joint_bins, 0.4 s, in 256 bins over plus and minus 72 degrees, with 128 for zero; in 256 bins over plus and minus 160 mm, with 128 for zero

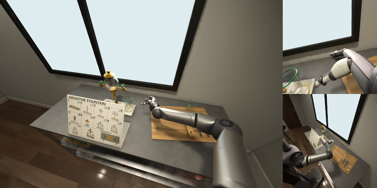R joints 87 38 70 94 6 44 -11, 655 -39 171, 56 67 -49, 77 -64 1, 81, tips 13 -10 103, 18 89 104, 3 90 105, -11 90 102. Torso joints 828. Base. Head 0 41. Camera 136 -2 689, 76 0 -66, 0 -100 0

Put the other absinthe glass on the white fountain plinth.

135 142 124 136 141 142 119 255 128 128 128 128 128 128 128 128 128 128 128 128 128 128 128 128 128 128
